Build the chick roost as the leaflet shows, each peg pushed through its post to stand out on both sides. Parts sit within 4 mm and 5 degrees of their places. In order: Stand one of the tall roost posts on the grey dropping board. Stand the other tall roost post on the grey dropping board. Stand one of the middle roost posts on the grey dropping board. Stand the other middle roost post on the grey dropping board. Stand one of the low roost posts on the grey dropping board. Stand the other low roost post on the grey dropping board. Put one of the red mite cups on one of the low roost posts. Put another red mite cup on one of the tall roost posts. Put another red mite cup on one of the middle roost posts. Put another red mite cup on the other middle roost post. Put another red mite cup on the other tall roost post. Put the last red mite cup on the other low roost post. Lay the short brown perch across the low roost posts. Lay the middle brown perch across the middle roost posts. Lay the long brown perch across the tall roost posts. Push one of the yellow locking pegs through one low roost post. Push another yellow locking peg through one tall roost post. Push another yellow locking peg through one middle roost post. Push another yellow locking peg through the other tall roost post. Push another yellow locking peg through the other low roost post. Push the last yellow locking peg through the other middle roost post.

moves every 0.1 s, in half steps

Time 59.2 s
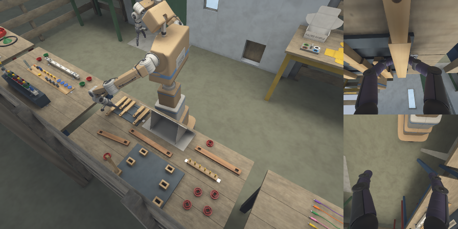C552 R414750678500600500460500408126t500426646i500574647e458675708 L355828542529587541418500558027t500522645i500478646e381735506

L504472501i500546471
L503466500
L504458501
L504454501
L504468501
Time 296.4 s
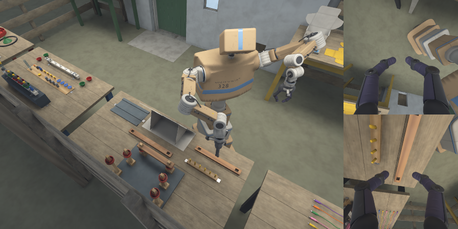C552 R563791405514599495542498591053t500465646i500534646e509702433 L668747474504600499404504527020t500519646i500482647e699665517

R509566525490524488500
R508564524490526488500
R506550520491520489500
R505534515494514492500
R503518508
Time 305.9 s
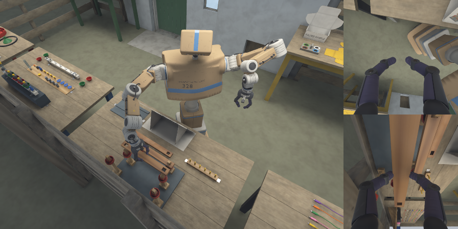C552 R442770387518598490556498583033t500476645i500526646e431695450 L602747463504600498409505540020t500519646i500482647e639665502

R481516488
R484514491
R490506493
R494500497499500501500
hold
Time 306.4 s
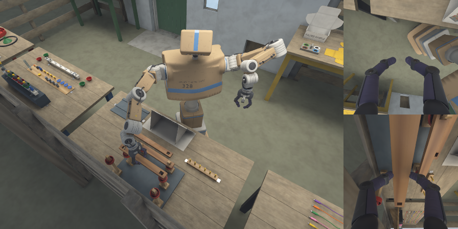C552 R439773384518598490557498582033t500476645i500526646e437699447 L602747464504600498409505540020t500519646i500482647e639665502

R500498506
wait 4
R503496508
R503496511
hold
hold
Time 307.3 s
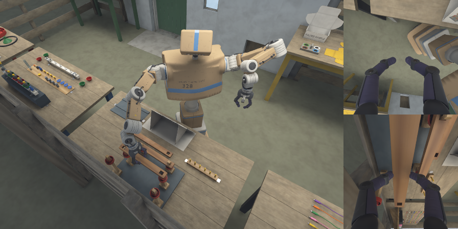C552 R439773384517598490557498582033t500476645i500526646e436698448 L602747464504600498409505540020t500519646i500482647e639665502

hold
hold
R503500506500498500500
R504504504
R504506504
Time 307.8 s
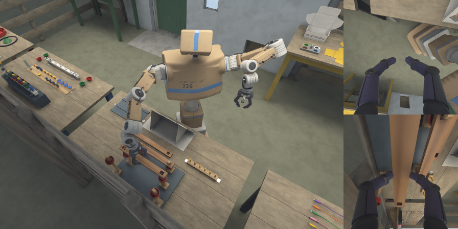C552 R439774384518598490556498583033t500476645i500526646e436699447 L602747464504600498409505540020t500519646i500482647e639665502

R502508504
R500508506
R502508507
R502506507
R503506506
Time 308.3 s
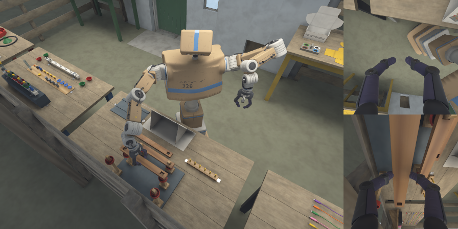C552 R439777384517598490556498583033t500476645i500526646e436701447 L602747464504600498409505540020t500519646i500482647e639665502

R500506506
R502508507
R502508507
R502506507
R502506504
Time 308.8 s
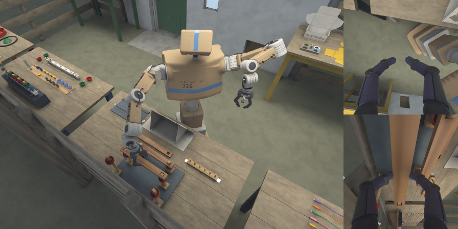C552 R439780384517598490556498583033t500476645i500526646e435702447 L602747464504600498409505540020t500519646i500482647e639665502

R502508504
R503508506
R502506507
R502506507
R500506506
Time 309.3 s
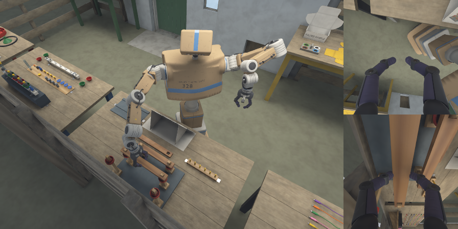C552 R439783384517598490556498583033t500476645i500526646e435704447 L602747464504600498409505540020t500519646i500482647e639665502

R502506507
R503506506
R503508506
R503508506
R500508506
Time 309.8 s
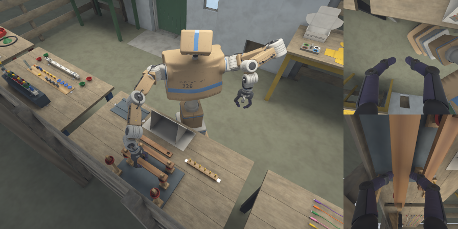C552 R439786384517598490556498583033t500476645i500526646e435705447 L602747464504600498409505540020t500519646i500482647e639665502

R500506506
hold
R502502507
R500496506
hold
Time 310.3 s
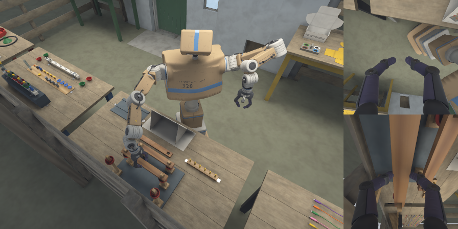C552 R439786384517598490556498583033t500476645i500526646e435706447 L602747464504600498409505540020t500519646i500482647e639665502

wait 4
Rt500517494i500473490
Rt500501500i500499500
Rt500498500i500502500
Rt500496500i500504500
Rt500492500i500507500
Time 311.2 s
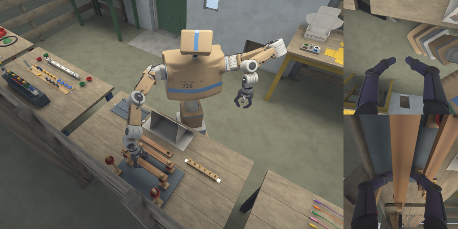C552 R439786384517598490556498583040t500473646i500529647e435706447 L602747464504600498409505540020t500519646i500482647e639665502

Rt500491500i500507500
Rt500494500i500504500
Ri500501500
R502488507
R502474507
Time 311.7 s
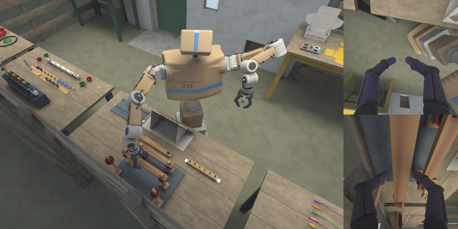C552 R439785384517598490556498583052t500465646i500534647e435706447 L602747464504600498409505540020t500519646i500482647e639665502

R500454508
R502436513497500500500
R504440528493500496500t500502500i500496499
R507458548487502493500t500510499i500484497
R509470558480502492500t500504500i500493499
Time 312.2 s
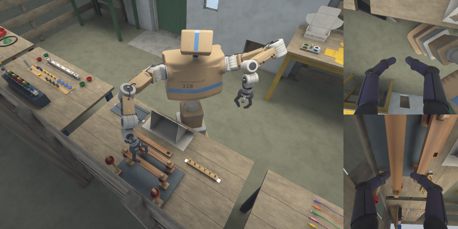C552 R440773390520597483557503582039t500471645i500526645e422698454 L602747464504600498409504540020t500519646i500482647e639665502

R514482566476502491500t500499501i500502501
R526506580474504489500
R535522585476506488500i500506501
R534528571483504489500t500499500
R524522545491502492500
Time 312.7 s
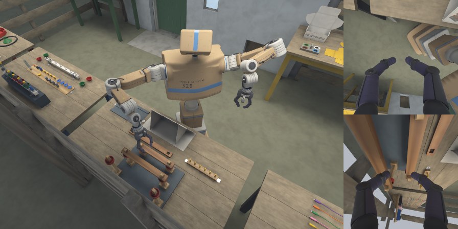C552 R446776406526589463562514578047t500468646i500532646e397705475 L601747464504600498409505540020t500519646i500482647e639665502

R513512521
hold
hold
hold
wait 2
R501496501
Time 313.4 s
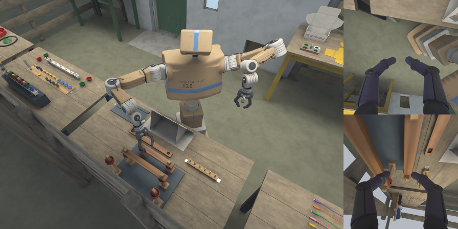C552 R447777408527589463562514577048t500467646i500532646e396707477 L602747464504600498409505540020t500519646i500482647e639665501

R503496500
hold
hold
hold
B498499501
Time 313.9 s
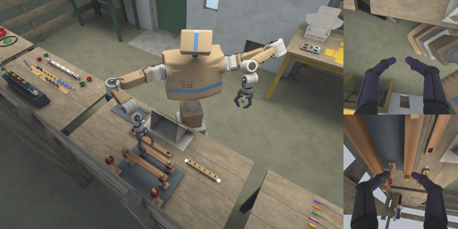C552 R447777407527589463562514577048t500467646i500532646e396707477 L602747464504600498409505540020t500519646i500482647e639665501

B491495504
B479489508
B467483513
B456477518
B449473522
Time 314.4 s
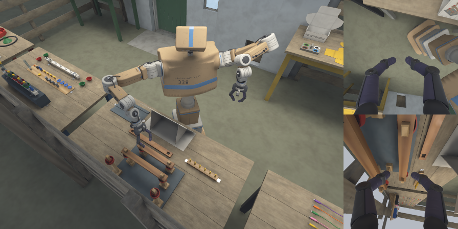C552 R442777418528589464558514580048t500467646i500532646e389707484 L595747481504600498407504536020t500519646i500482647e632665517

B445471523
B444470523
B446471522
B451474521
B459478517
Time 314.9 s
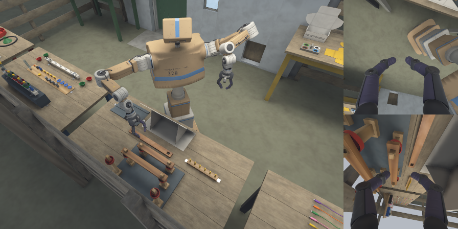C552 R432777436531589466552514584048t500467646i500532646e375707497 L579747511505600499404505529020t500519646i500482647e613665550

B469484513
B481490508
hold
hold
hold
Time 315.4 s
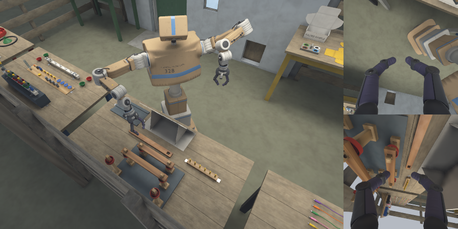C552 R431777440532589467550514585048t500467646i500532646e371707501 L576747517504600499404504527020t500519646i500482647e607666560

hold
hold
hold
hold
hold
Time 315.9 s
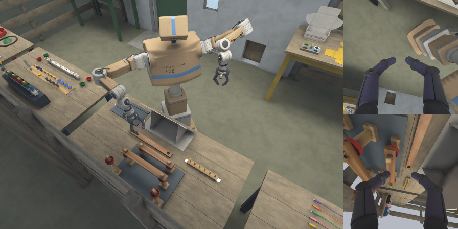C552 R430777440532589467550514585048t500467646i500532646e370707501 L575747518504600499404505527020t500519646i500482647e607665560

R515514514500502500500
R523534528499502499500
R528558535499504499500
R528576532498506496500
R525586526501508496500
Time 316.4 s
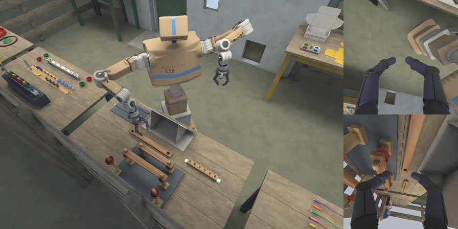C552 R436791446532588466554513583048t500467646i500532646e371711500 L575747518504600499404505527020t500519646i500482647e607665560

R519590524501508496500
R515572519
R510552515499504499500
R506522508
hold
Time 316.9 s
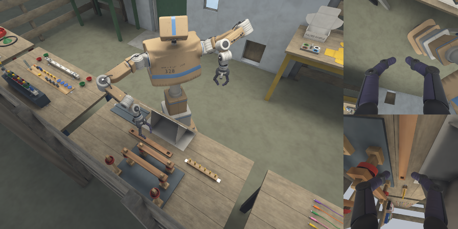C552 R439805449532588465557512581048t500467646i500532646e373718498 L575747518504600499404505527020t500519646i500482647e607665560

R500496503
hold
R500502503
R500520503
R500542503e510514490
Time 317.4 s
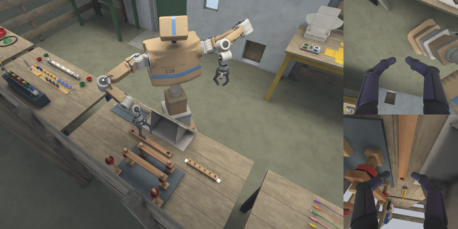C552 R439808449532588465557512581048t500467646i500532646e373719498 L575747518504600499404505527020t500519646i500482647e607665560

R500558503e515522487
R502564504e518530487
R499562504e517528488
R500556503499500499500
R500546503
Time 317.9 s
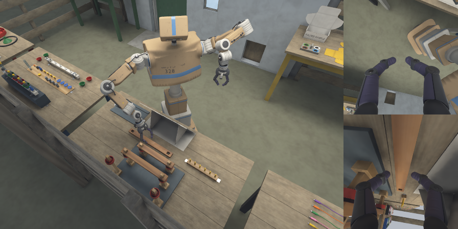C552 R439824449532588465557512581048t500467646i500532646e377725495 L575747518504600499404505527020t500519646i500482647e607665560

R500536503
R500528503
R500522503500500500500
R502514504
R500508503
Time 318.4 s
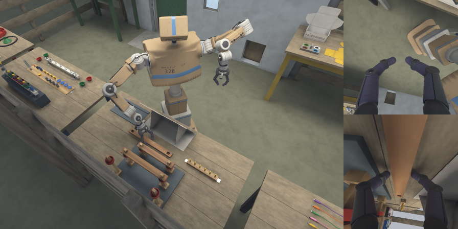C552 R439831449533588465557512581048t500467646i500532646e380730494 L575747518504600499404505527020t500519646i500482647e607665560

hold
hold
hold
Rt500506500i500495501
Rt500504499i500496500
Rt500515496i500479495
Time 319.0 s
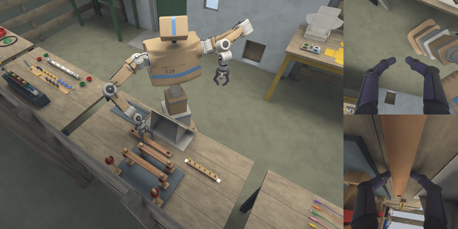C552 R439831449533588465557511581041t500471646i500529646e380730494 L576747518504600499404505527020t500519646i500482647e607665560

Rt500526490i500463484
Rt500533485i500455475
Ri500456476
Rt500533484i500455475
R502490504t500533485
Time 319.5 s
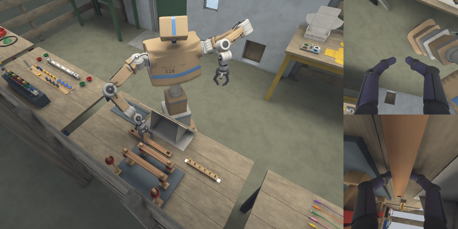C552 R438831449532588465557512581033t500475645i500525645e380730494 L575747518504600499404505527020t500519646i500482647e607665560

R503482503
R501472501
R501464501
R501456501
R501454501
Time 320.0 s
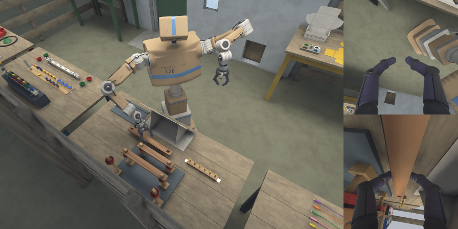C552 R439824449532588465557512581033t500475645i500525645e378727495 L575747518504600499404505527020t500519646i500482647e607665560

R500468503
hold
hold
hold
hold
R507474498
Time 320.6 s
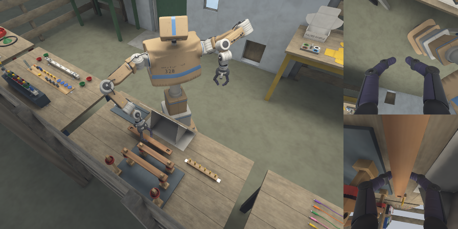C552 R438821449532588465557512581033t500475645i500525645e376725496 L575747518504600499404505527020t500519646i500482647e607665560

R513448493
R521422487499502501500
R525410482500504503500e512458484
R528404482e518452481
R529400481500502503500e522450480
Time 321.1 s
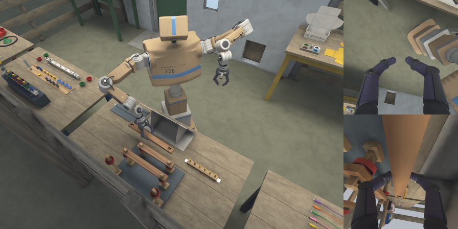C552 R443803445531588464558512580033t500475645i500525645e377717494 L575747518504600499404505527020t500519646i500482647e607665560

R528400482500502503500e525454480
R525404482e524454484
R521424487501502501500
R515444490
R508470497499502501500
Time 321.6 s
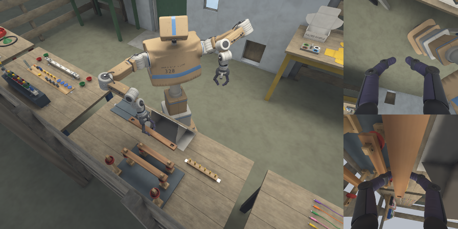C552 R449783441529589464559513579033t500475645i500525645e382707491 L576747518504600499404505527020t500519646i500482647e607665560

R503486500
hold
hold
hold
B505500504
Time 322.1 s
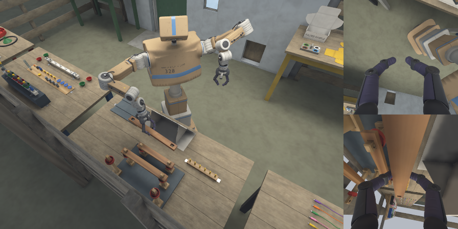C552 R449782440529589463560514579033t500475645i500525645e382706490 L576747518504600499404505527020t500519646i500482647e607665560

B514500510
B523501517
B531501523
R503498500 B537502528
B540502530
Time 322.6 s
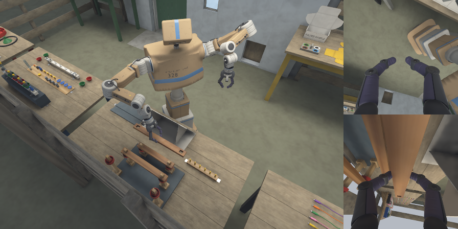C552 R464782424531589466554513583033t500475645i500525645e392706472 L584747510504600499402505520020t500519646i500482647e611665556

B539502529
B536501527
B530501522
B522501516
B513500509
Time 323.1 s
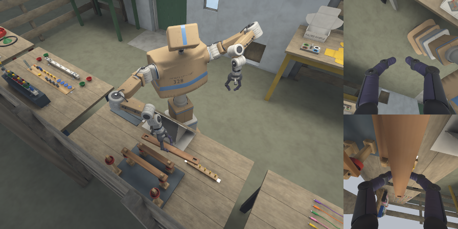C552 R481782408534589468547514587033t500475645i500525645e406706448 L594747503504600500401504512020t500519646i500482647e618665551

hold
hold
hold
hold
hold
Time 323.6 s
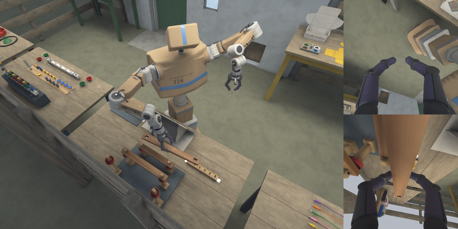C552 R481782408534589468547514587033t500475645i500525645e407706446 L594747504505600499401505512020t500519646i500482647e618665551

hold
hold
hold
hold
hold
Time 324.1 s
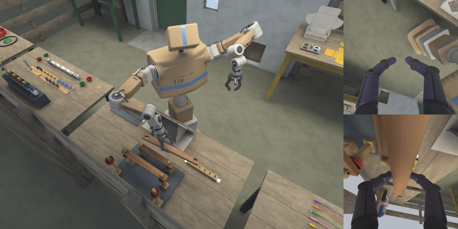C552 R481782408534589468547514587033t500475645i500525645e407706447 L594747504505600499401505512020t500519646i500482647e618665551

R484486482
R466474460500502500500
R446458441500504500500
R435450435500504497500
R425444431500504497500
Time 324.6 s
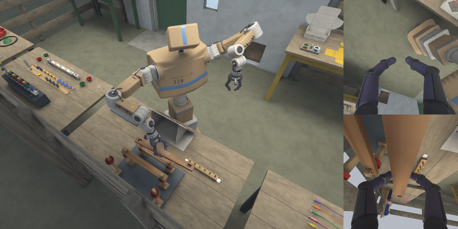C552 R469774395534588468549512586033t500475645i500525645e403705449 L594747503504600500401505512020t500519646i500482647e618665551

R423444436499506499500
R421442438500506500500
R419442443500506500500
R414444449500506500500e506472503
R411446454500506500500
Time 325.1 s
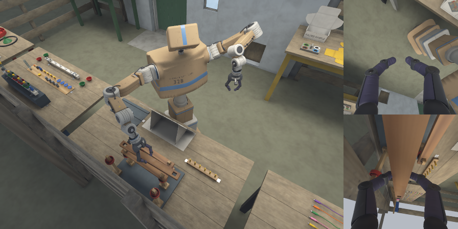C552 R447761379534588467553511584033t500475645i500525645e401700452 L594747503505600500401505512020t500519646i500482647e618665551

R414448460499506499500
R424454469500506500500
R437462479499506501500
R454470487499504501500
R473482496
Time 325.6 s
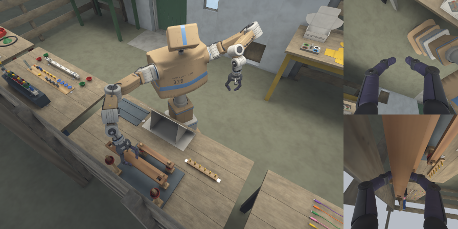C552 R430752372534588466556511582033t500475645i500525645e404695451 L594747503505600500401505512020t500519646i500482647e619665551

hold
hold
hold
hold
hold
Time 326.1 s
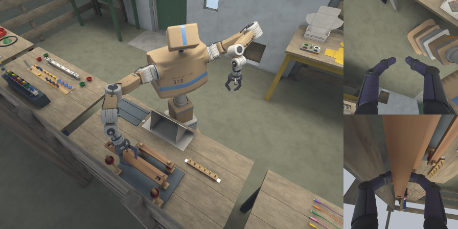C552 R430752372533588465556511582033t500475645i500525645e405694451 L594747503505600500401505512020t500519646i500482647e619665551

hold
hold
R493504490
R484514476
R479522469500500500500
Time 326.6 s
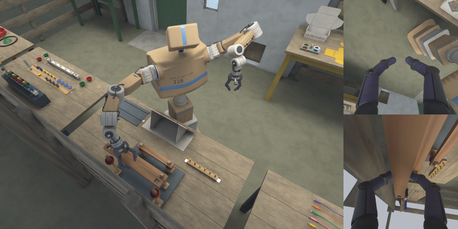C552 R428754369533588466556511582033t500475645i500525645e409695448 L594747503505600499401505512020t500519646i500482647e619665551

R479522469
R481520474
R484516479
R488510492
R493506499
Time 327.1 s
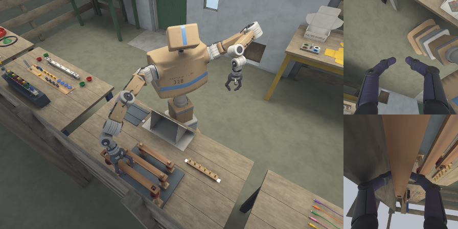C552 R423759362533588466556511582033t500475645i500525645e421700442 L594747503505600499401505512020t500519646i500482647e619665551

hold
hold
hold
R503498506
R502502507
